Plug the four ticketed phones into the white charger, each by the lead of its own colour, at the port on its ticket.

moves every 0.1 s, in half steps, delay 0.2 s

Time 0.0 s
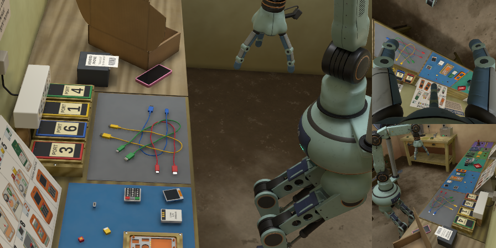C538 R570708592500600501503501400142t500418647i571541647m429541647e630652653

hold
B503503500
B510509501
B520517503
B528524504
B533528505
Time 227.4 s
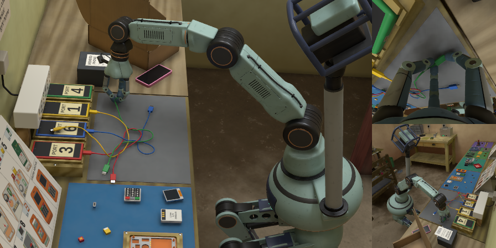C538 R467806671497599484594508533017t500492646i528518647m492505645e552738655

Ri487491495m510494494
hold
R500502496508500497500t500508495
R499504494518500496500t500508496i488492496m509494495
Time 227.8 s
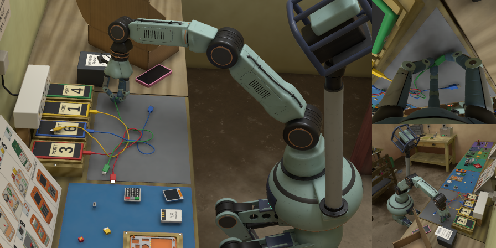C538 R467806671497599484594508533018t500492646i528518647m492505645e552738655

R497504492522500496500
R498504494520500496500m509495495
R498504496512500499500t500501498i491493496m502499497
Rt500487500i496496498m490506500
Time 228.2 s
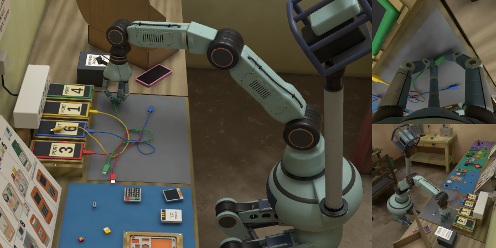C538 R467807670499600494594503534018t500492646i528518647m492505645e551738652

Rt500481500i500499499m482511501
Rt500479501i502501501m482511502
hold
hold
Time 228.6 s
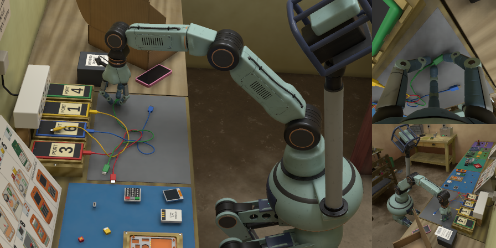C538 R467807670500600500594501534029t500480646i525515645m484510645e551737650

hold
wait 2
R502498500
R502494500
R500490500498500500500
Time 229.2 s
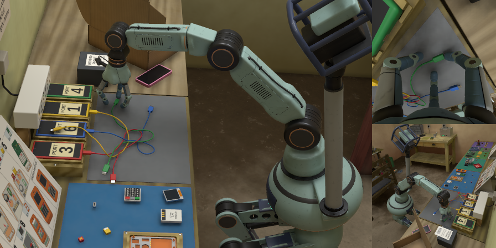C538 R467807670500600500594501534049t500467646i528516647m472517646e551737650

R500484502486500501500
R500478502472500504500
R500478502478500504500
R500482500
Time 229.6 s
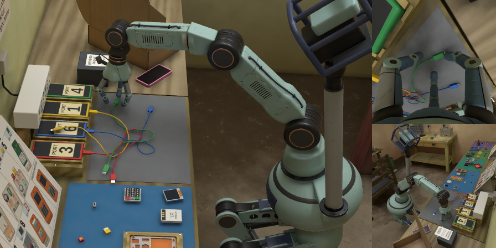C538 R467805669499600495594502534050t500467646i528516647m472517646e552737651

R500490498
hold
hold
R498508498500504500500
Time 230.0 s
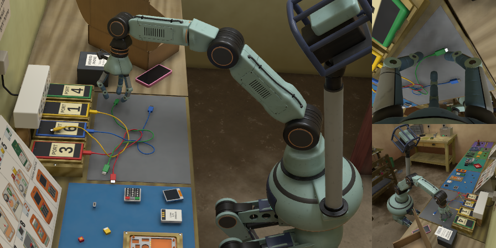C538 R467801669497599486594507533050t500467646i528516647m472517646e552738654

R498516498500508500500
R498518498500508500500
R498516498500506500500
R498512500
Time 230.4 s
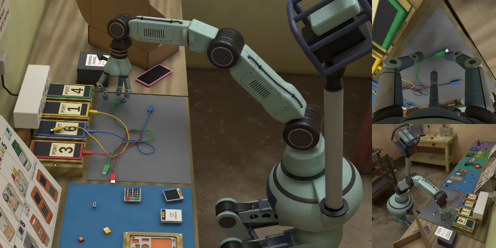C538 R467803669497599486595507531050t500467646i528516647m472517646e552738653

R500510500
R502506502
R500504504
R500504504
